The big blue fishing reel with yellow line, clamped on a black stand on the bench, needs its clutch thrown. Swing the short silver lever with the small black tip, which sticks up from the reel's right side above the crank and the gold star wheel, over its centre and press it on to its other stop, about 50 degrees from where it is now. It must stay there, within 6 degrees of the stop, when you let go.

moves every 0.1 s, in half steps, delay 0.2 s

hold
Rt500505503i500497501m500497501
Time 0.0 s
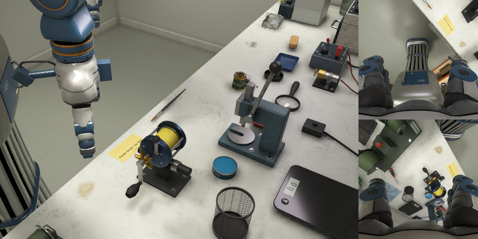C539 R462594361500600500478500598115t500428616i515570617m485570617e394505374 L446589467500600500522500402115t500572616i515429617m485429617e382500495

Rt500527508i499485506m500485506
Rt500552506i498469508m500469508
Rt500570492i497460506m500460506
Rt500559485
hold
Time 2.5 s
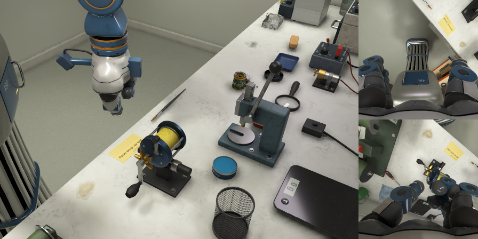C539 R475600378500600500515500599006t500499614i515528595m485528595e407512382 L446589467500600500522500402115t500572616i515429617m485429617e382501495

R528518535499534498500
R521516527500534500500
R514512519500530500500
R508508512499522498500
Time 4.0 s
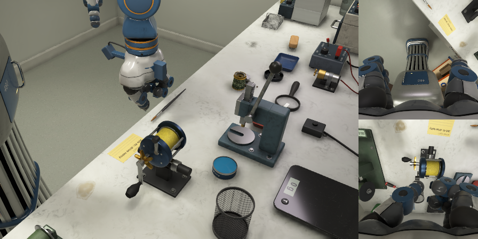C539 R484606389500600500553500585006t500499614i515528595m485528595e414517389 L446589467500600500522500402115t500572616i515429617m485429617e382500495

R494538506
R492554507
R495564504
R502564499
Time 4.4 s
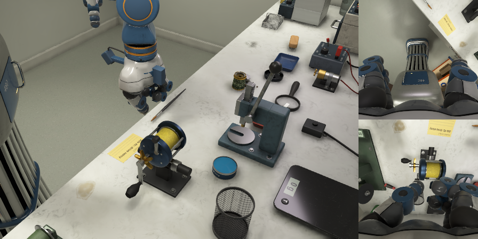C539 R483612390500600500553500585006t500499614i515528595m485528595e416519389 L446589467500600500522500402115t500572616i515429617m485429617e382500495

R507556496
R512542492
R517524488
R519508488
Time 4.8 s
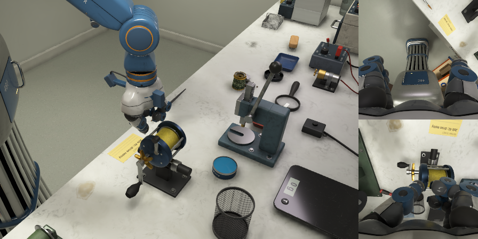C539 R483624390500600500553500585006t500499614i515528595m485528595e420525389 L446589467500600500522500402115t500572616i515429617m485429617e382500495

R517500488
R515498489
R522498484
R527498481
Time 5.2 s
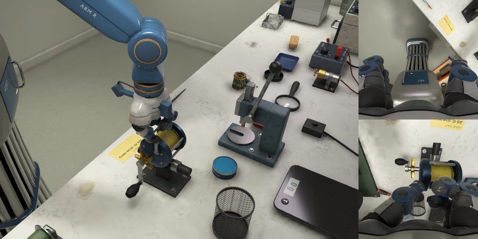C539 R487627388500600500553500585006t500499614i515528595m485528595e423530388 L446589468500600500522500402115t500572616i515429617m485429617e382500495

R531502480 L505502496
R527506481
R520506485
R512506492
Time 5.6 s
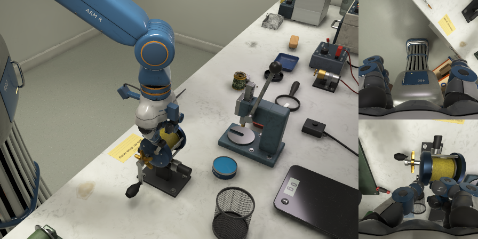C539 R491628385500600500553500585006t500499614i515528595m485528595e425535388 L446589467500600500522500402115t500572616i515429617m485429617e382500495

R514508491
R514512491
R514512491
Rt500498501
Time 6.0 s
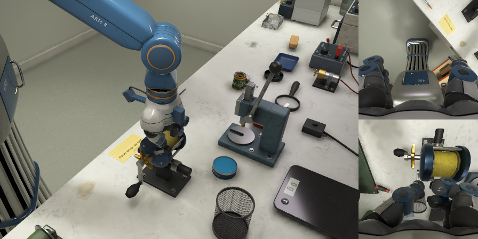C539 R493628384499600500553500585005t500500614i515528595m485528595e426537387 L445589468500600500522500402115t500572616i515429617m485429617e382500495

hold
hold
R511504496
R504494501
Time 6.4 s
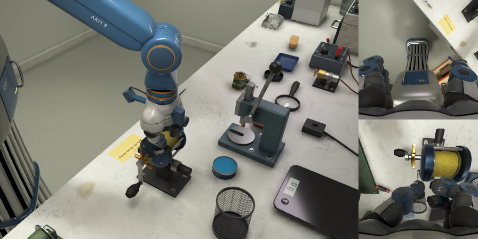C539 R493628384499600500553500585005t500500613i515528595m485528595e426537387 L445589468500600500522500402115t500572616i515429617m485429617e382500495

R492476507
R477454514
R466432519
R466422519
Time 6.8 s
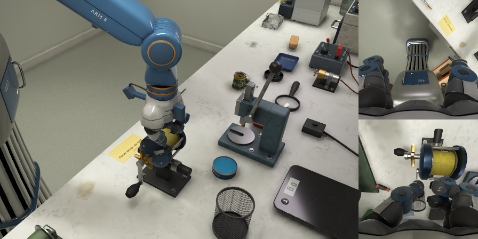C539 R492623385500600500553500585006t500499614i515528595m485528595e423531388 L446589467500600500522500402115t500572616i515429617m485429617e382501495

R474428517
R479442513
R486458509
R491474505
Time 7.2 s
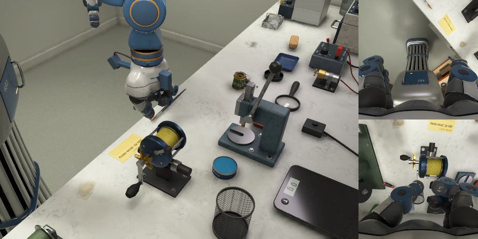C539 R485608389500600500553500585006t500499614i515528595m485528595e416519388 L446589467500600500522500402115t500572616i515429617m485429617e382500495

R495488504
R498496501
hold
hold
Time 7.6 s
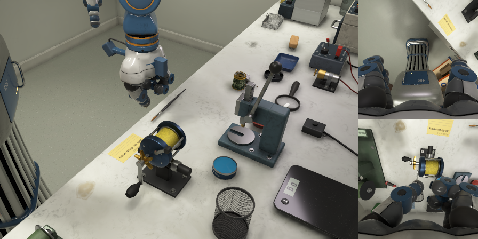C539 R484604390500600500553500585006t500499614i515528595m485528595e414517389 L446589467500600500522500402115t500572616i515429617m485429617e382500495

hold
Rt500490505i500503507m500503507
Rt500467510i500515519m500515519
Rt500448507i500532523m500532523
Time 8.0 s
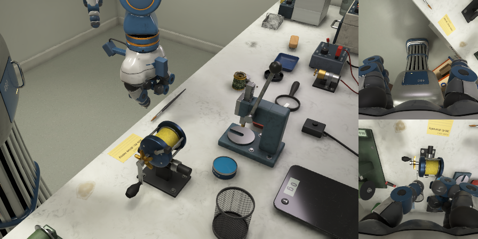C539 R484604390500600500553500585008t500497615i515528597m485528597e414517389 L446589467500600500522500402115t500572616i515429617m485429617e382500495

Rt500442498i500537515m500538515
Rm500528505
hold
Rt500487495m500506499
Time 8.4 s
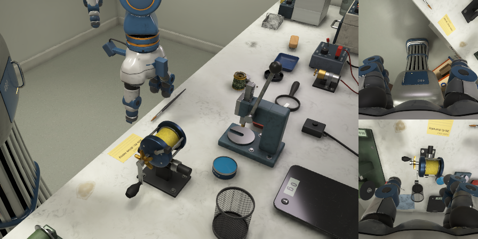C539 R484605390500600500553500585089t500448623i515559619m485559619e414517389 L446589467500600500522500402115t500572616i515429617m485429617e382500495

Rt500493497i500504499m500504499
Rm500503499
hold
hold
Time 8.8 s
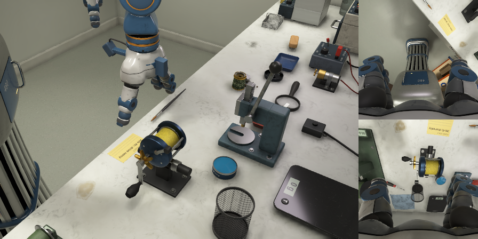C539 R484605390500600500553500585115t500430616i515569618m485570618e414517389 L446589467500600500522500402115t500572616i515429617m485429617e382500495

hold
hold
Rt500499500
hold
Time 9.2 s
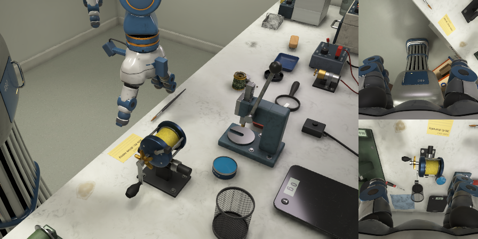C539 R484604390500600500553500585115t500429616i515570618m485570617e414517389 L446589467500600500522500402115t500572616i515429617m485429617e382500495

hold
hold
hold
hold
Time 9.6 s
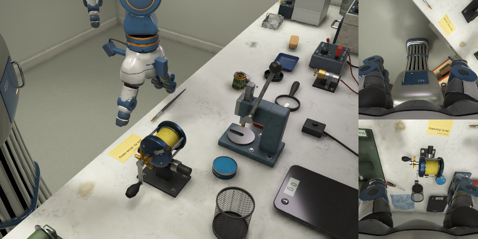C539 R484604390500600500553500585115t500428616i515570618m485570617e414517389 L446589467500600500522500402115t500572616i515429617m485429617e382500495

done
